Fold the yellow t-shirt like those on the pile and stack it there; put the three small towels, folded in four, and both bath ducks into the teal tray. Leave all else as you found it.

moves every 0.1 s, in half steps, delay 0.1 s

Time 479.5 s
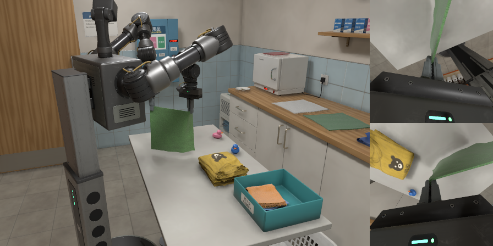C520 R505621609499600500411499546003e534527559 L454621626500600500465500406002e441511671

hold
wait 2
R504504499499502499500 L497504503
R504508499 L497510503
R504516499497502497500 L497516503499500501500
R506520500497502497500 L497520503
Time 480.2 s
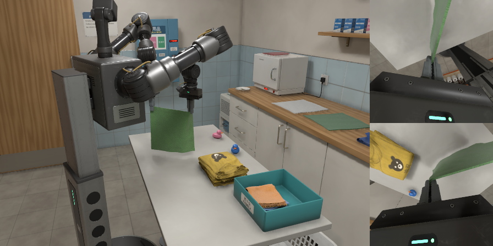C520 R505621609499600500412499547003e534528560 L454622626500600500465500406002e441512671

R506524500496504499500 L497524506497500503500
R506526503497504500500 L499526507
R509526506497506500500 L500528508496500501500
R510528510496506499500 L500528511496500501500
R510526515493508499500 L503526520494500503500
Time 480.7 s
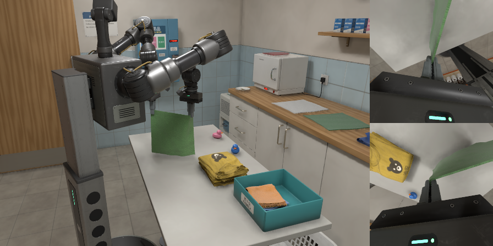C520 R506627610498600498413499550003e534532562 L454627627499600498465497406002e444517674

R512524522492510500500 L505524527494500503500
R515518528492512500500 L506520534492500503500
R516516532492512500500 L508516535492500503500
R517510534492512500500 L509512537492500503500
R519508532492510500500 L509508537494500503500e474512533
